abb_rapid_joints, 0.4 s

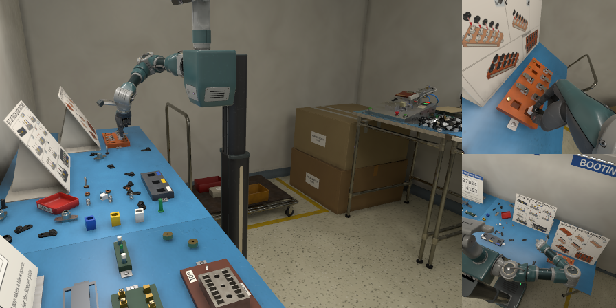R joints 91 74 -120 129 -127 100 -29, 356 -356 963, 0 1 -100, -1 -100 -1, 4, tips 15 32 124, 16 58 126, 7 45 63, -10 43 56, -22 42 51. Torso joints 795. Base. Camera 543 1381 1389, -39 -87 -30, -91 41 1
MoveAbsJ [91.2,74.1,-120.2,128.7,-127.3,99.6,-28.7], vmax, fine, tool0;
g_MoveTo 4.2;
Set_thumb [14.8,32.1,124.2];
Set_index [15.8,57.7,125.8];
Set_middle [6.7,44.9,62.9];
Set_ring [-10.1,43.2,55.6];
Set_little [-22.0,41.9,51.2];
Set_torso [795.5];
Set_base [0.0,0.0,0.0];

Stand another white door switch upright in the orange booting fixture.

MoveAbsJ [90.1,73.8,-120.6,128.2,-128.7,98.4,-28.0], vmax, fine, tool0;
g_MoveTo 0.0;
Set_thumb [15.9,46.6,119.5];
Set_index [17.9,43.9,120.8];
Set_middle [6.6,44.3,63.0];
Set_ring [-10.4,42.6,55.7];
Set_little [-21.4,41.1,51.4];
Set_base [0.1,0.0,0.0];
